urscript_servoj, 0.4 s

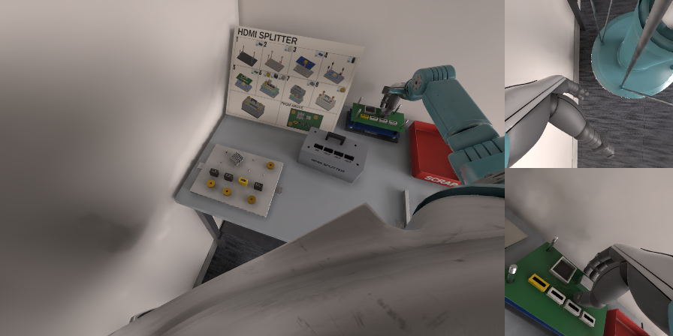R joints 13 56 11 62 38 -54 21, 420 -714 921, 2 -2 -100, 70 -71 3, 41, tips 15 19 125, 21 75 125, 4 74 126. L joints -34 10 -6 80 9 -49 3, -22 257 596, -71 0 -70, -70 3 71, 96, tips 15 12 123, 21 -106 124, 4 -106 125. Torso joints 388. Base. Head -26 57. Camera 106 -30 1431, 49 -23 -84, -43 -90 0
servoj([0.2226, 0.9750, 0.1914, 1.0819, 0.6693, -0.9380, 0.3591]) # right
rq_move(147) # right
set_thumb([0.015, 0.019, 0.125]) # right
set_index([0.021, 0.075, 0.125]) # right
set_middle([0.004, 0.074, 0.126]) # right
servoj([-0.5959, 0.1738, -0.1063, 1.3904, 0.1533, -0.8540, 0.0576]) # left
rq_move(0) # left
set_thumb([0.015, 0.012, 0.123]) # left
set_index([0.021, -0.106, 0.124]) # left
set_middle([0.004, -0.106, 0.125]) # left
set_torso([0.388])
set_base([0.000, 0.000, 0.0000])
set_head([-0.4453, 1.0012])

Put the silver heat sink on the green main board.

servoj([0.1174, 1.0234, 0.2760, 1.2312, 0.7078, -1.0274, 0.3941]) # right
rq_move(146) # right
set_index([0.021, 0.075, 0.126]) # right
set_middle([0.004, 0.074, 0.125]) # right
servoj([-0.5964, 0.1739, -0.1062, 1.3903, 0.1535, -0.8531, 0.0575]) # left
set_head([-0.4427, 1.0012])
